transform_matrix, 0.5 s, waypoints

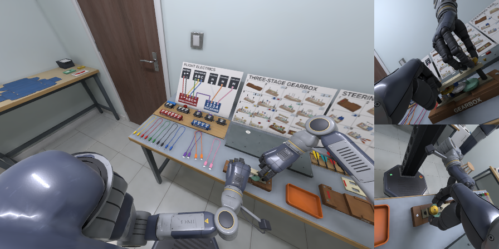R 437 -167 83, 0 0 -100, -76 65 0, 30, tips 15 24 125, 24 69 126, 6 69 126, -10 40 66, -21 39 60. L 435 -66 71, 77 -2 -63, -63 1 -77, 0, tips 21 -44 80, 17 -47 124, 6 -43 74, -10 -40 66, -22 -38 60. Base. Camera 105 34 574, 64 31 -70, 43 -90 0
right matrix: -0.653 -0.757 0.004 0.437 -0.757 0.653 0.002 -0.167 -0.004 -0.002 -1.000 0.083; gripper: 0.030; thumb: 0.015 0.024 0.125; index: 0.024 0.069 0.126; middle: 0.006 0.069 0.126; ring: -0.010 0.040 0.066; little: -0.021 0.039 0.060
left matrix: -0.024 -0.634 0.773 0.435 -1.000 0.012 -0.022 -0.066 0.005 -0.773 -0.634 0.071; gripper: 0.000; thumb: 0.021 -0.044 0.080; index: 0.017 -0.047 0.124; middle: 0.006 -0.043 0.074; ring: -0.010 -0.040 0.066; little: -0.022 -0.038 0.060
base: 0.000 0.000 0.000

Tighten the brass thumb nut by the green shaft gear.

right matrix: -0.653 -0.757 0.004 0.438 -0.757 0.653 0.000 -0.168 -0.002 -0.003 -1.000 0.082; gripper: 0.020; thumb: 0.015 0.030 0.125; index: 0.024 0.062 0.126; middle: 0.006 0.063 0.126
left matrix: -0.021 -0.644 0.765 0.436 -1.000 0.015 -0.015 -0.065 -0.002 -0.765 -0.644 0.064; thumb: 0.021 -0.044 0.081; index: 0.019 -0.036 0.119; middle: 0.006 -0.043 0.075; ring: -0.010 -0.041 0.066; little: -0.022 -0.039 0.061
